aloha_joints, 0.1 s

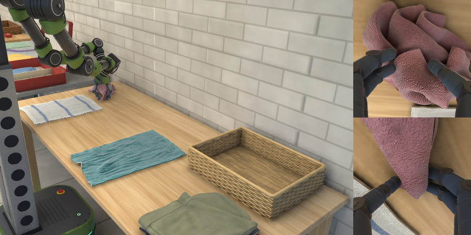R joints -34 29 57 36 -103 67, 481 129 18, 0 0 -100, 87 -50 0, 31, tips 0 -24 146, 12 24 147, -12 24 146. L joints 16 20 79 40 -106 83, 571 289 60, 0 0 -100, 0 -100 0, 43, tips 0 30 146, 12 -30 147, -12 -30 147. Torso joints 670. Base. Camera -417 -1708 777, 57 71 -41, 78 -62 2
[0.274, 0.344, 1.375, 0.699, -1.855, 1.453, 0.34, 0.000, 0.030, 0.146, 0.012, -0.030, 0.147, -0.012, -0.030, 0.147, -0.599, 0.512, 0.990, 0.633, -1.795, 1.171, 0.25, 0.000, -0.024, 0.146, 0.012, 0.024, 0.147, -0.012, 0.024, 0.146, 0.670, 0.000, 0.000, 0.000]

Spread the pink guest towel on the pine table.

[0.274, 0.344, 1.375, 0.699, -1.855, 1.453, 0.27, 0.000, 0.025, 0.146, 0.012, -0.025, 0.147, -0.012, -0.025, 0.147, -0.599, 0.512, 0.990, 0.633, -1.795, 1.171, 0.18, 0.000, -0.019, 0.146, 0.012, 0.019, 0.147, -0.012, 0.020, 0.146, 0.670, 0.000, 0.000, 0.000]
